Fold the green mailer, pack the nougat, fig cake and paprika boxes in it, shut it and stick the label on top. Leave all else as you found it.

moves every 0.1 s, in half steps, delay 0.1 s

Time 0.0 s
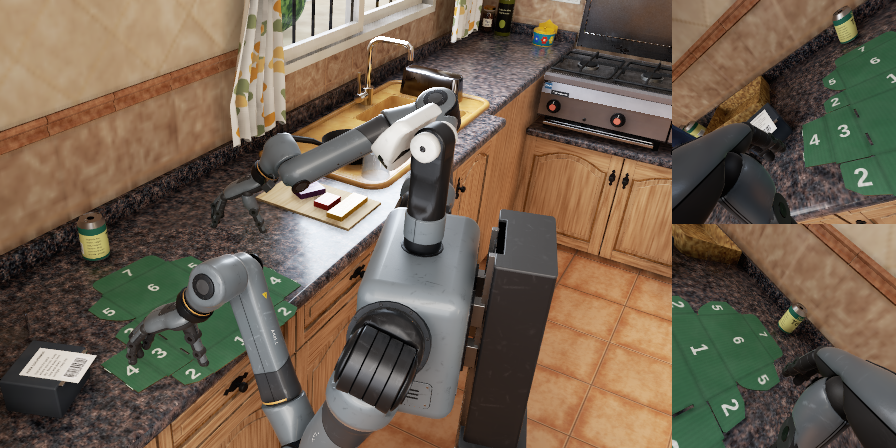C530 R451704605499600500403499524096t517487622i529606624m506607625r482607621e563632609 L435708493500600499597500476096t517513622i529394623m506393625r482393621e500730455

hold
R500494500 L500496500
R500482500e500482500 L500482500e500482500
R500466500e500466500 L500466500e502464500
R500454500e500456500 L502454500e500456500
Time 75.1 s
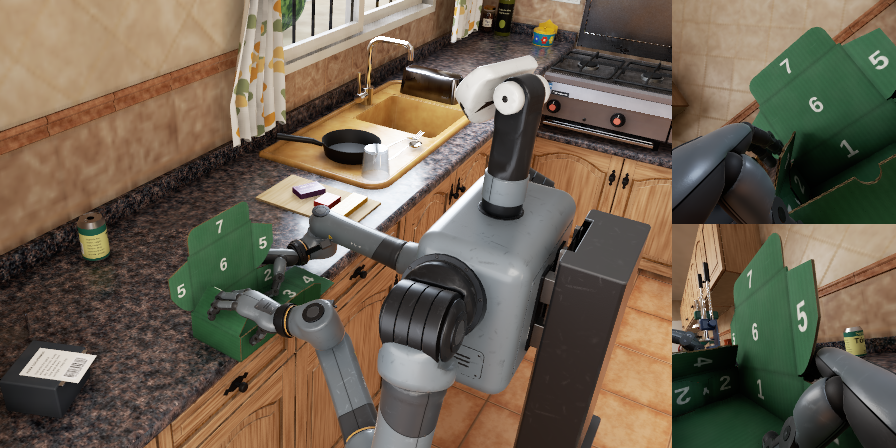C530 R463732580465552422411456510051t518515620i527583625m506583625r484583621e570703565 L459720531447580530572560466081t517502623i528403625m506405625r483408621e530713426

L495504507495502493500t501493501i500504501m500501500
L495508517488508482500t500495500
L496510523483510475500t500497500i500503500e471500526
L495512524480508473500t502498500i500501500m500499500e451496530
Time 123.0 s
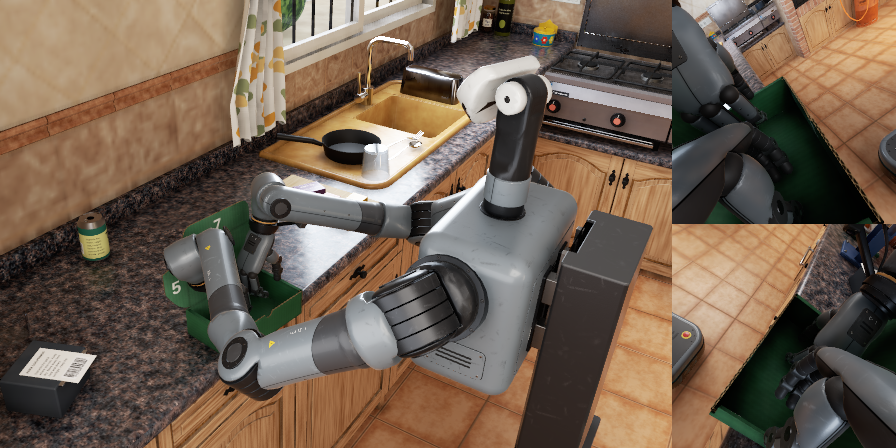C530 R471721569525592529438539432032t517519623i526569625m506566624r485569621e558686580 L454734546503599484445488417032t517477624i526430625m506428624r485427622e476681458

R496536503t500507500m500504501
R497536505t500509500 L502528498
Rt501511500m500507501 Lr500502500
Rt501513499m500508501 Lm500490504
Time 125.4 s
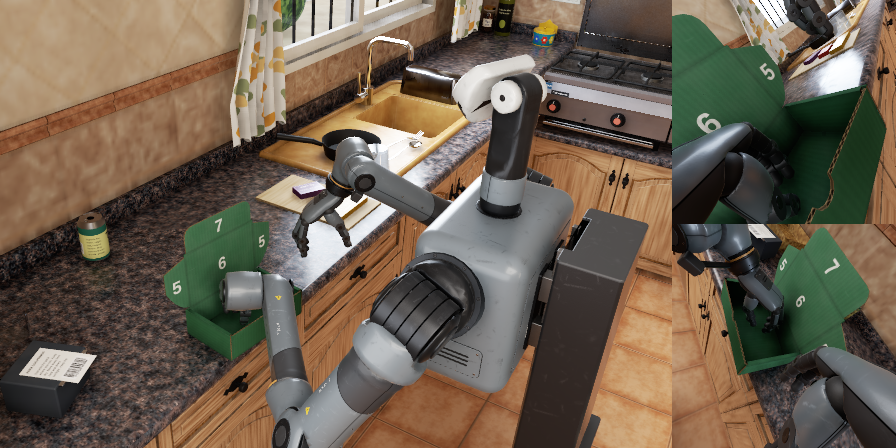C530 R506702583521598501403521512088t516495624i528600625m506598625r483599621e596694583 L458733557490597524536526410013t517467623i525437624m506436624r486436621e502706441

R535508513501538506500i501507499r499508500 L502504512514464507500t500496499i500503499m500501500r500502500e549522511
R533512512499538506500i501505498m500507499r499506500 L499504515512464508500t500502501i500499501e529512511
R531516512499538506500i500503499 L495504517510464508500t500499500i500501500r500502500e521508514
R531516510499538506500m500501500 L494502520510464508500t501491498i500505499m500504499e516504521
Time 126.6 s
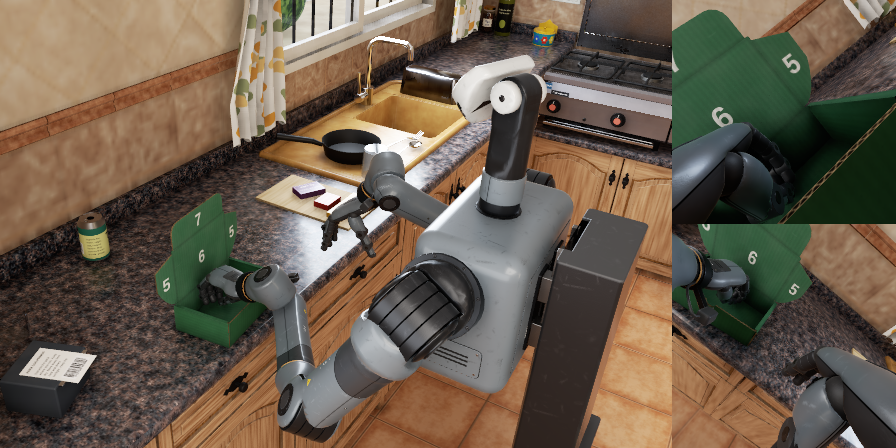C530 R516706587512599492415514552096t517487622i529606623m506607625r482607621e610699574 L441734572465590526572543446003t517461622i525441624m506441624r486439621e496700459

L464482513497494496500t500508502m500496501r500499500e459464520
L489462494494500491500t500508501i500496500m500495501r500496500e468478494
L515442473491508487500t500503500i500499500m500497500r500498500
L527428450487514484500t500506500i501494500m500494500r499494500
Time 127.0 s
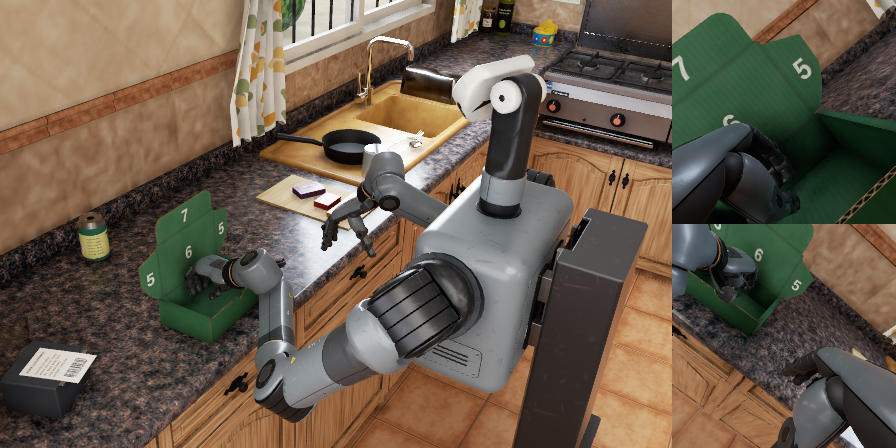C530 R516706587512599492415514551096t517487622i529606623m506607625r482607621e610699574 L439724569472594521574535443017t517470624i525437625m506436625r486436621e489695458

L525422434482516481500t500501500i500499500m500499500r500499500
L523426422482516479500t500506500i501494500m500494500r499494500
L519438413482512479500t500501500i500499500m500499500r500499500
L515462401484504483500t500506500i501493500m500494500r499493500e483492434
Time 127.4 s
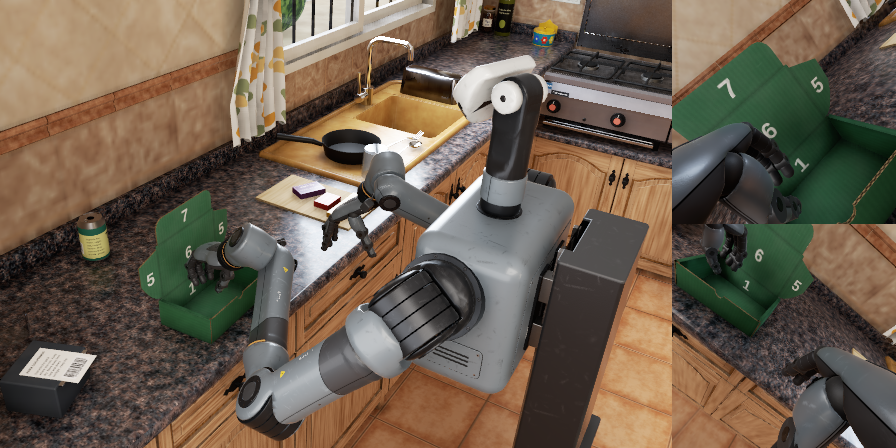C530 R516706587512599492415514551096t517487622i529606623m506607625r482607621e610699574 L444711554486598512572519433026t517474624i525433625m506432625r486432621e483693446

L513482393489498486500t500510500i501489500m500490500r499490500e495498425
L510494390489492488500t500516500i501484500m500485500r499485500
L508496388489490488500t500518500i502483500m500484500r498483500
L508498388489490488500t500519500i502482500m500482500r499483500
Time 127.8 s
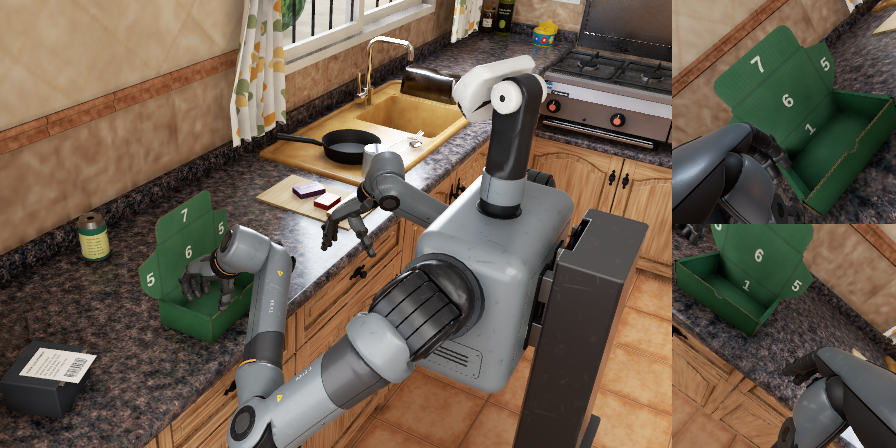C530 R516706587512599492415514551096t517487622i529606623m506607625r482607621e610699574 L447709531495600505576507435054t517488624i527417625m506418625r484418621e484693429

L508500388492490489500t500518500i502483500m500482500r498482500
L508500388492490489500t500517499i501486500m500481500r499485500
L508500388489488488500t500513497i501491499m500486499r499486500
L508500386489488488500t501507498i501493498m500492499
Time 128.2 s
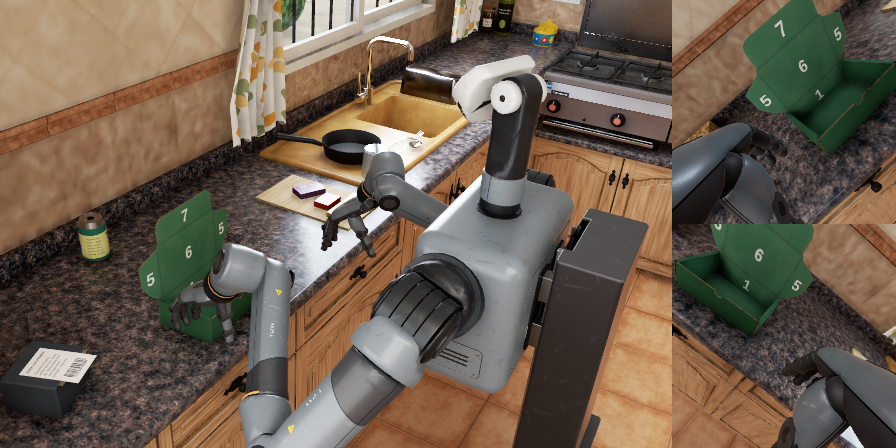C530 R516706587512599492415514551096t517487622i529606623m506607625r482607621e610699574 L449708504504600498581495442096t517510623i529398625m506394625r482395621e490693412

L508500388490490490500
L508500388490490490500
L507500393490490490500i500499500
L506500429495492493500
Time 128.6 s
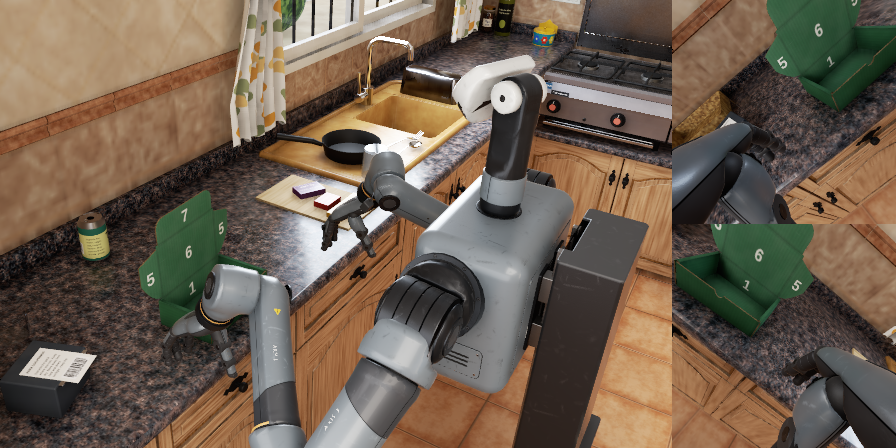C530 R516706587512599492415514551096t517487622i529606623m506607625r482607621e610699574 L452708483511599493584487448096t517513622i529394623m506393624r482393621e500690396

L502500471
R500502502 L497500496
L498500502498500500500
R500500502
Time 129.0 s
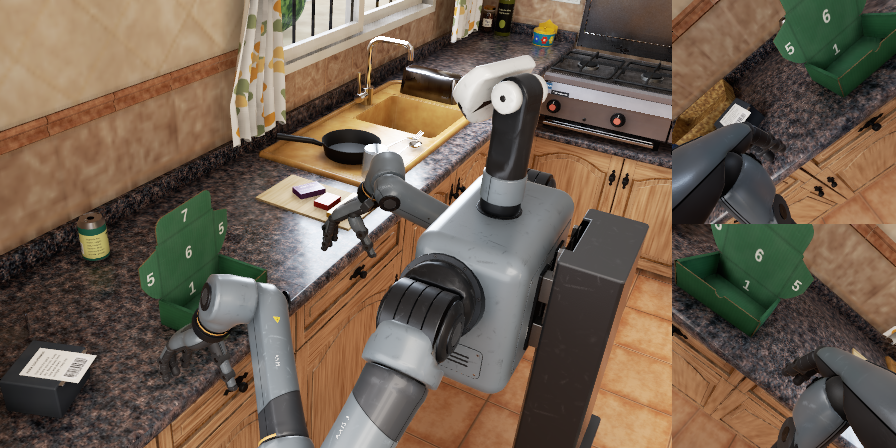C530 R516706587512599492415514551096t517487622i529606623m506607625r482607621e610699574 L452708480512599492585485449096t517513622i529394623m506393624r482393621e502689394

hold
R500498498 L502500498
L503498495
L501498496
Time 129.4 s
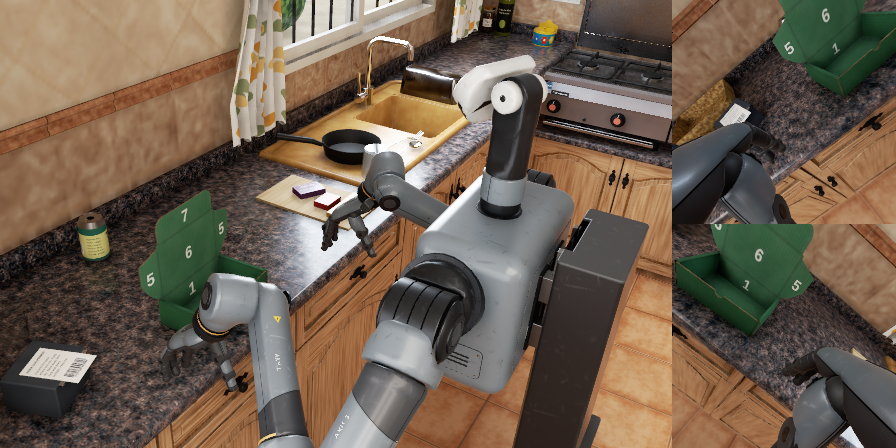C530 R516706587512599492415514551096t517487622i529606623m506607625r482607621e610699574 L452708479512599492585486449096t517513622i529394623m506393624r482393621e502689394

L502498498
hold
hold
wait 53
R502500500 B504500500
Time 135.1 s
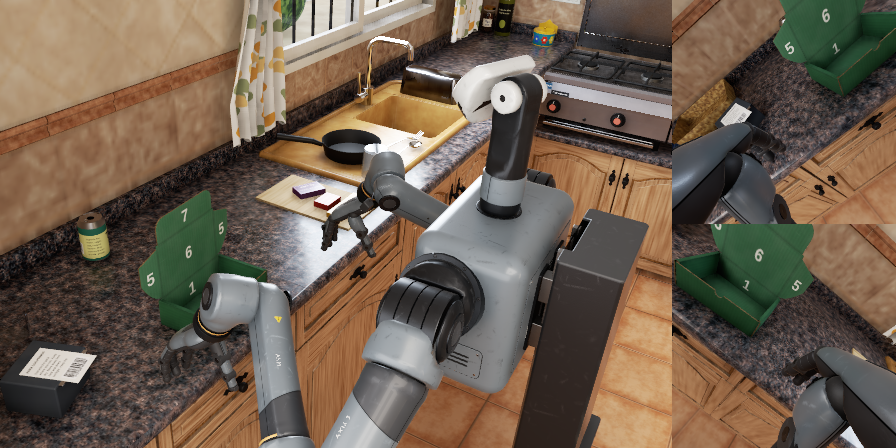C530 R516706587512599492415514551096t517487622i529606623m506607625r482607621e610699574 L452708479512599492585486449096t517513622i529394623m506393624r482393621e502689394

B516500498
L496502503 B532500493
B545499484
R487508509500500498500 B550498479
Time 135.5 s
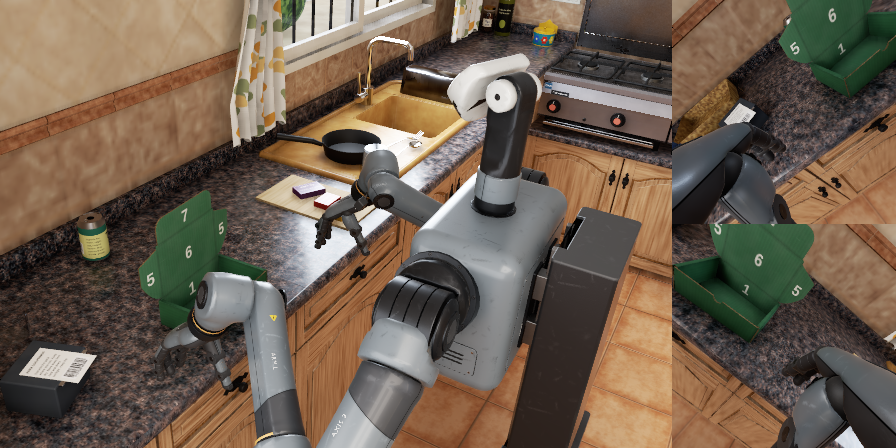C530 R509705590511599493415513551096t517487622i529606623m506607625r482607621e600699580 L446707482511599493585486450096t517513622i529394623m506393624r482393621e492689400

B547498481
B537498486
B522498491
hold
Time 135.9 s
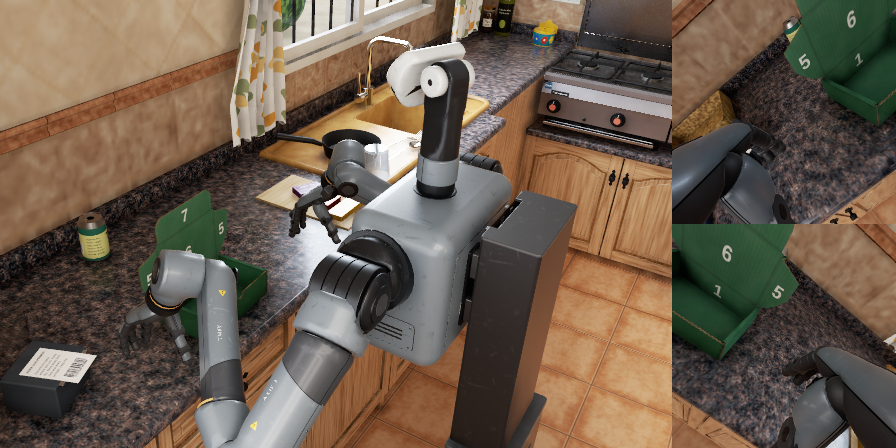C530 R495707605512599492417515554096t517487622i529606623m506607625r482607621e590699588 L427708499512599491583485446096t517513622i529394623m506393624r482393621e475689411

hold
hold
hold
L496502503
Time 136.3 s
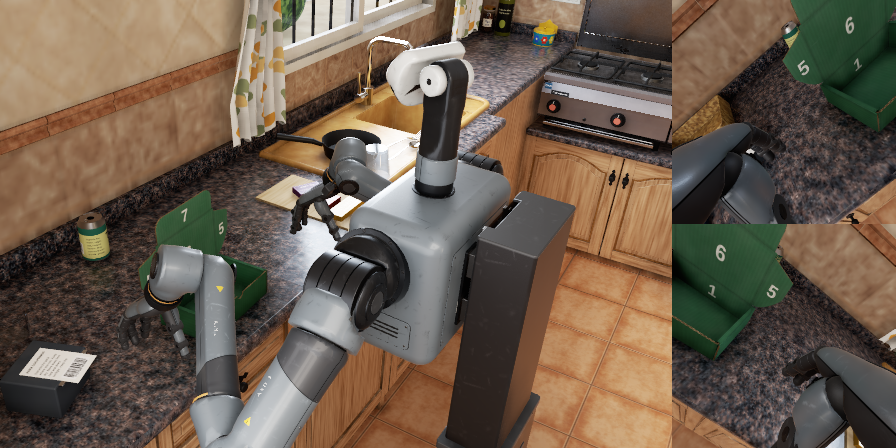C530 R497706604512599492417514555096t517487622i529606623m506607625r482607621e590699587 L429707499512599492583486446096t517513622i529394623m506393624r482393621e475689411

hold
hold
hold
hold
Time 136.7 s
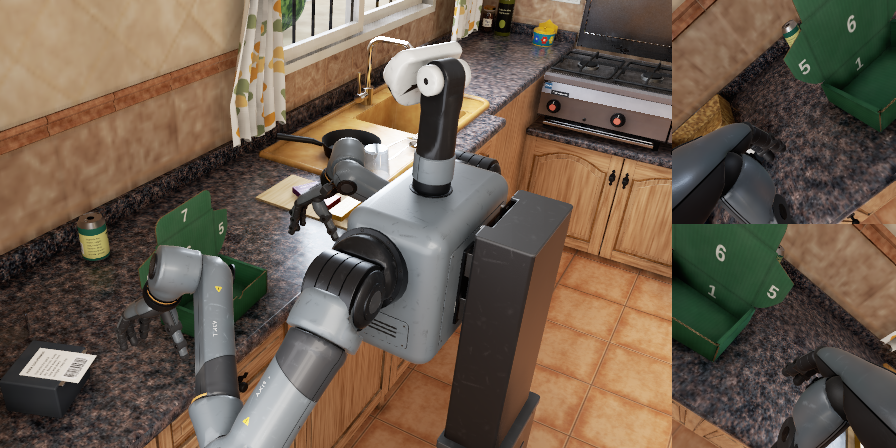C530 R496706604512599492417514554096t517487622i529606623m506607625r482607621e590699587 L429708498512599492583486446096t517513622i529394623m506393624r482393621e475689411

hold
B500500500
hold
hold
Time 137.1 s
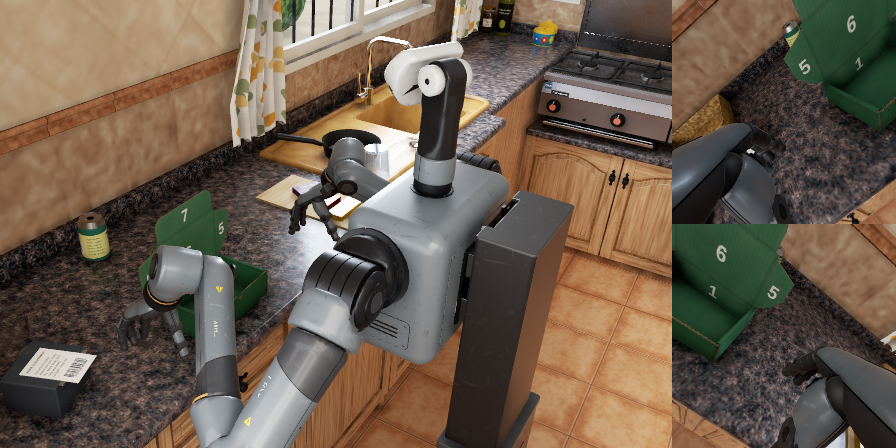C530 R496706604512599492417514554096t517487622i529606623m506607625r482607621e590699587 L428708498512599492583485446096t517513622i529394623m506393624r482393621e475689411

hold
hold
hold
hold
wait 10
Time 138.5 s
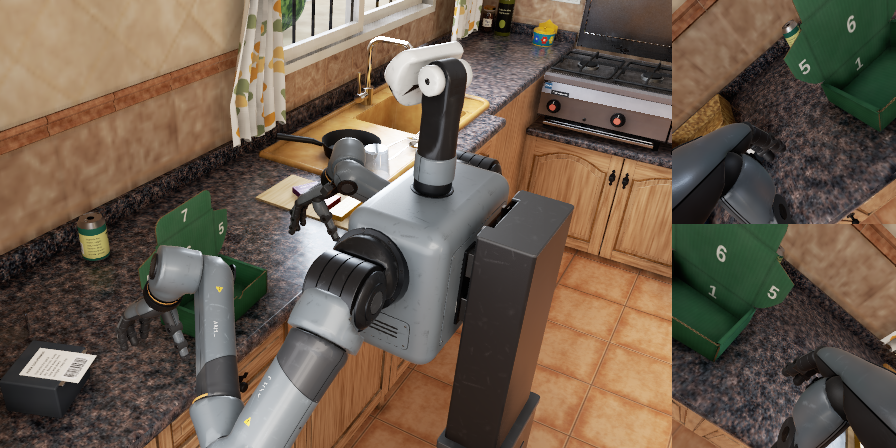C530 R496706604512599492417514554096t517487622i529606623m506607625r482607621e590699587 L428708498512599492583486446096t517513622i529394623m506393624r482393621e475689411

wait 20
R512502540500500502500t500501500i500499500m500499500r500499500 L501496506502506502500
R522504579503500504500t500506502i499494501m500493500r501494500 L504494511505514503500
R528506596503498504500t500511502i499489501m500488500r501489500 L505492513505518505500
R530506598503498504500t500515501i499485501m500488500r501489500 L505492513505518505500
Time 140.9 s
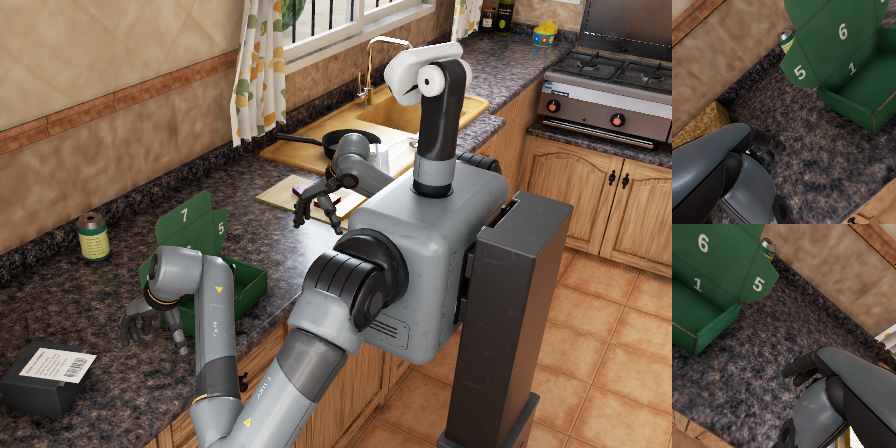C530 R501707620510599494416512554086t517495624i528597625m506598625r483599621e593697588 L429706501508599494577489438096t517513622i529394623m506393624r482393621e476689411

R528504596503500505500t500513500i499487500m500488500r501489500 L504492511505516505500
R527504594503500505500t500509499i500495500m500495500r501490500 L502494512507516505500
R527506593503498504500t500503500i500497500m500495500r500496500 L502494512507516505500
R527506594503498504500t500504500i500498500m500499500r500497500 L505492513505516505500
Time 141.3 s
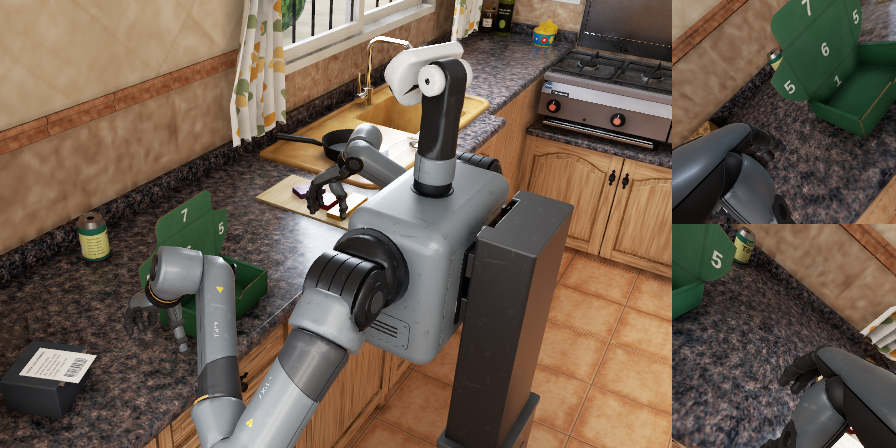C530 R506708638507600495416509553067t517506623i527589625m506591625r484589621e596694590 L429705503505600497570494429096t517513622i529394623m506393624r482393621e476689410

R528504596505500505500t500501500i500498500m500496500 L505492513505516505500
R528504596 L503492514505518505500
R525504595503500504500 L502494512505518505500
R525504593503498505500 L502494512507516505500
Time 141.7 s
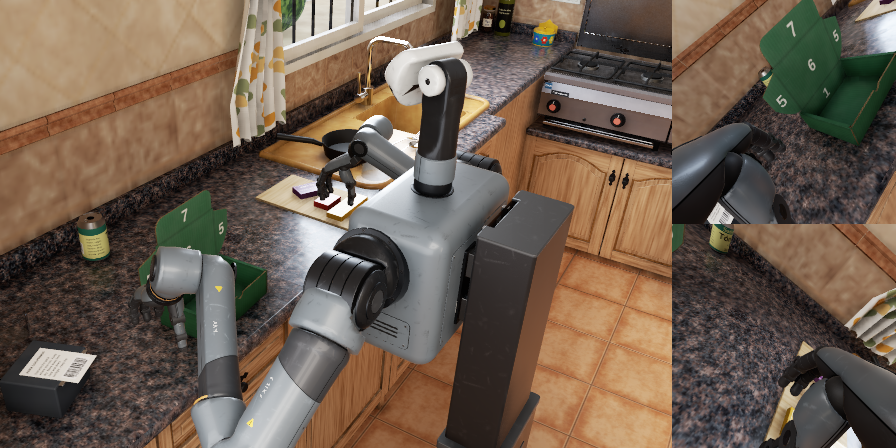C530 R511709659504600497415505553064t517507623i527587625m506587625r484588621e594691595 L430704506501600500561500421096t517513622i529394623m506393624r482393621e476688409

R527504593 L504492511507516505500
R529504594505500503500 L504492511505516505500
R527506594505500505500 L505494513505516505500
R524504589 L502494512505516503500
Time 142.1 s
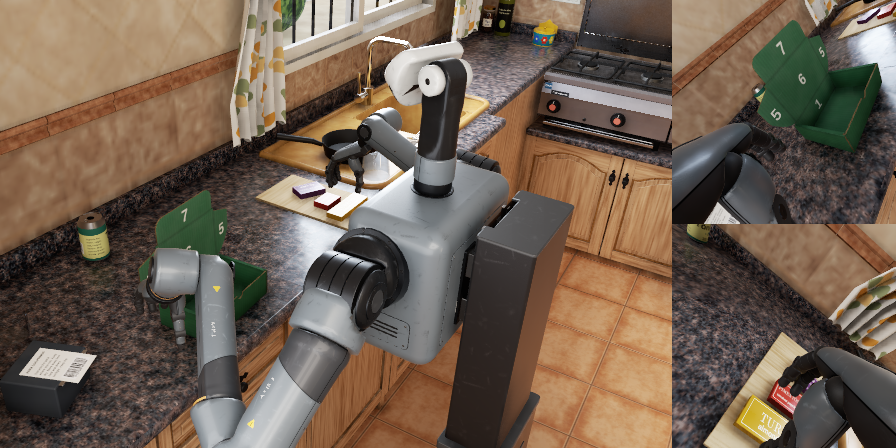C530 R517711680501600499415501552064t517507623i527587625m506587625r484588621e590686601 L431702509497600505550505414096t517513622i529394623m506393624r482393621e477688409

R515502556502500502500 L501496506502510502500
L500498502
hold
hold
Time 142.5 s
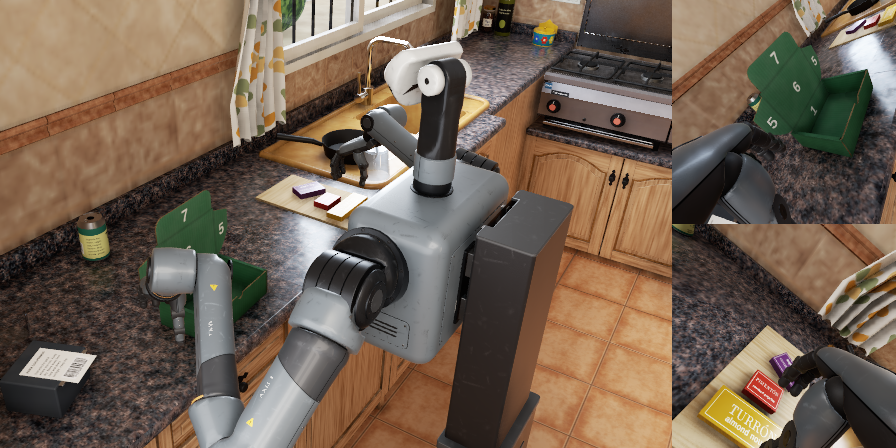C530 R519711687500600500415500552064t517507623i527587625m506587625r484588621e588683604 L431702510497600506546507412096t517513622i529394623m506393624r482393621e476688409

hold
hold
R502500500 L498500502
R504498497 L499502504
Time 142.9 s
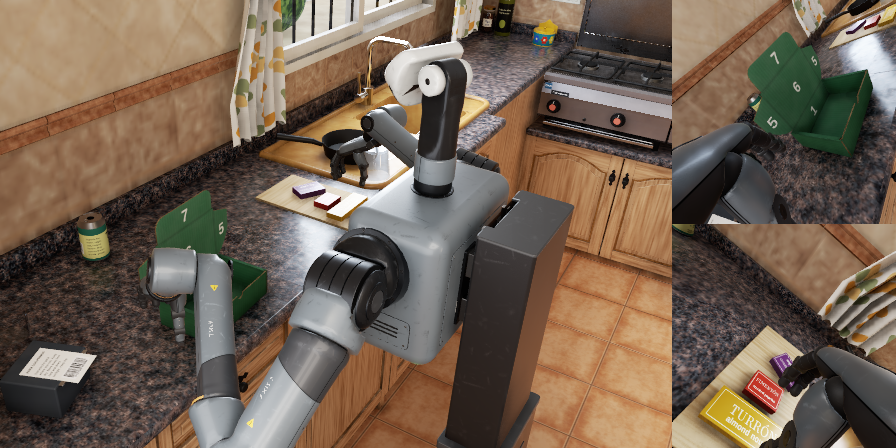C530 R519711687500600500415500552064t517507623i527587625m506587625r484588621e588683604 L431702510497600506547507412096t517513622i529394623m506393624r482393621e476688409

hold
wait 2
R500500500
hold
hold
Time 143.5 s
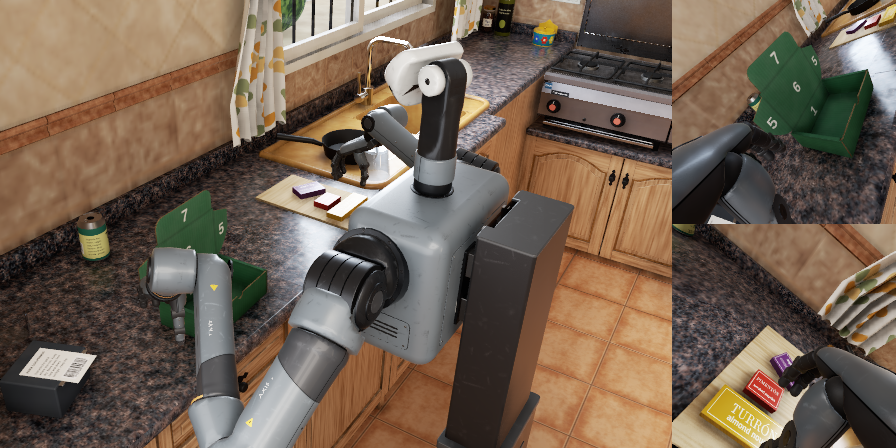C530 R519711687500600500415500552064t517507623i527587625m506587625r484588621e588683604 L431702511497600506547507412096t517513622i529394623m506393624r482393621e476688409

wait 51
R494502501500516500500t500499500i500501500m500501500
R491504504500532500500t500493500i501506500m500507500r499506500
R487504505500538500500t500490500i501510500m500510500r499509500
R487504505502538500500t500491500
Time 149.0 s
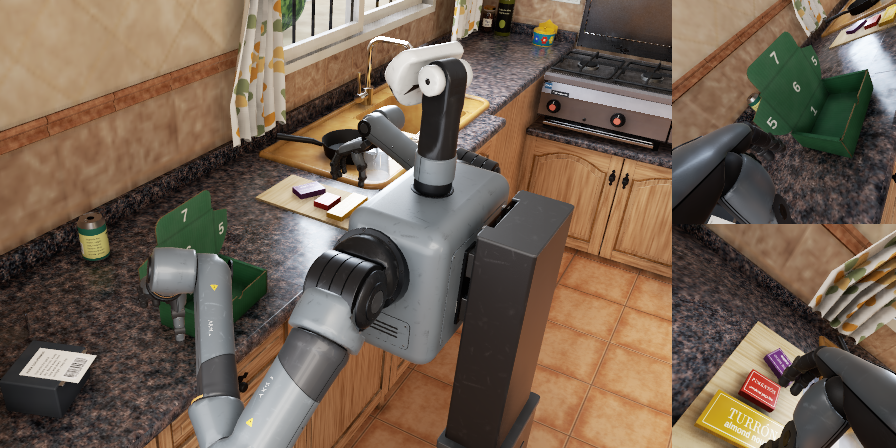C530 R518711687500600499426501567074t517502624i528592625m506593625r483593622e587685603 L431702511497600506547507412096t517513622i529394623m506393624r482393621e476688409

R487502505502538500500
R487504505500538500500
R487504507500538500500
R487504507500538500500
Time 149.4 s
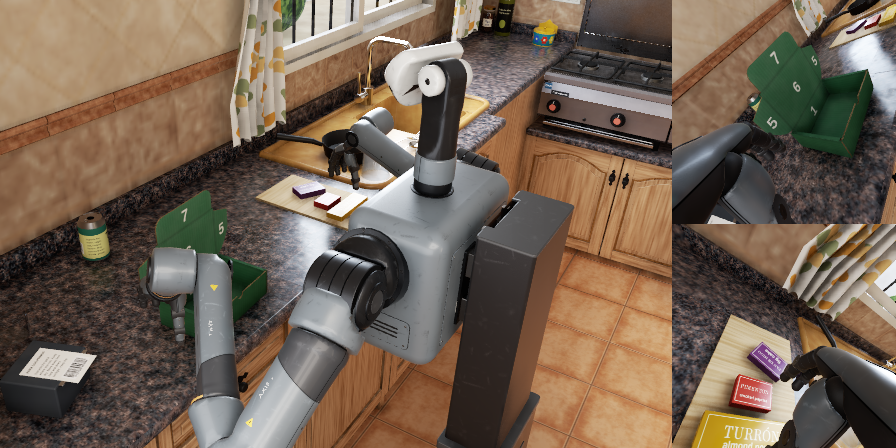C530 R515712689500600500448500586084t517496623i528597625m506597625r483597621e583688602 L431702511497600506547507412096t517513622i529394623m506393624r482393621e476688409

R489504504502538500500
R487504505502538500500
R487504505500538500500
R487504507500538500500
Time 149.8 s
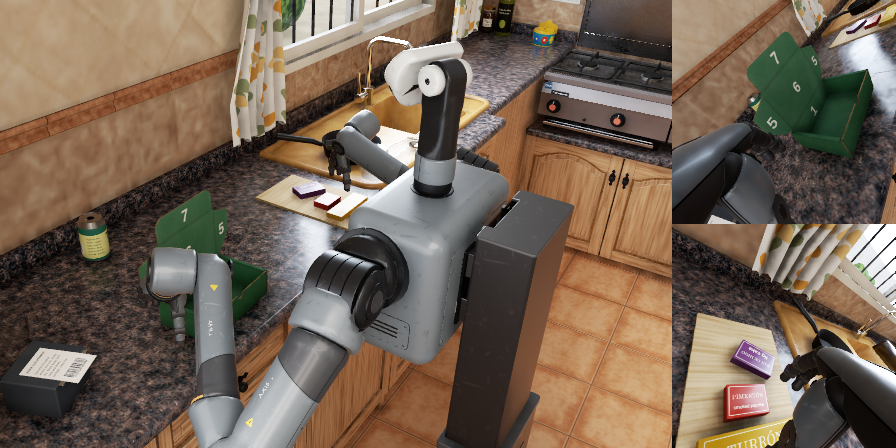C530 R512713690500600500478500598084t517496623i528597625m506597625r483597621e576690601 L431702511497600506547507412096t517513622i529394623m506393624r482393621e476688409

R489504506500538500500
R489504504500538498500
R487504505502538498500
R487504505502538500500
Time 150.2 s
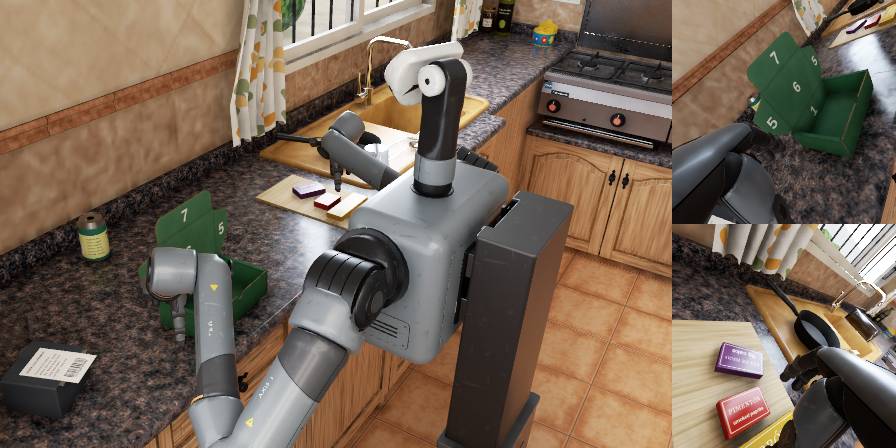C530 R509714691500600500504500600084t517496623i528597625m506597625r483597621e568690602 L431702511497600506547507412096t517513622i529394623m506393624r482393621e476688409

R487504505500538500500
R487504505500536500500
R489502506500536500500
R489504506500538500500
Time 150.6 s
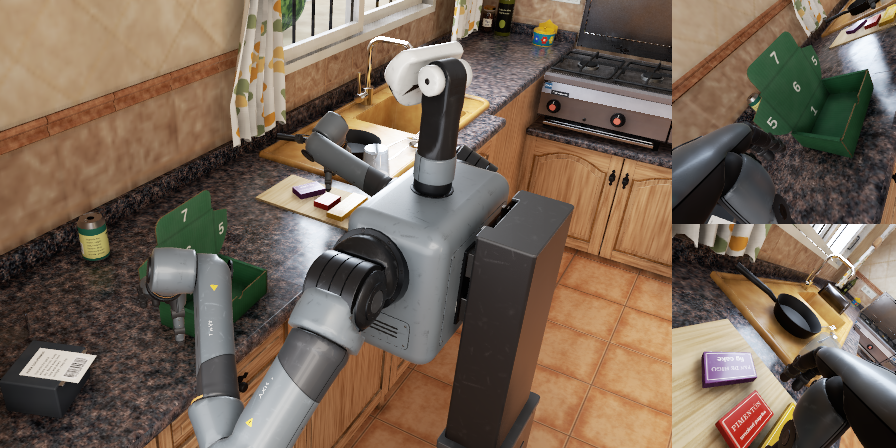C530 R507715692500600500532500595084t517496623i528597625m506597625r483597621e558687603 L431702511497600506547507412096t517513622i529394623m506393624r482393621e476688409

R487504505500538500500
R487504505502536498500
R493500504502522498500
hold
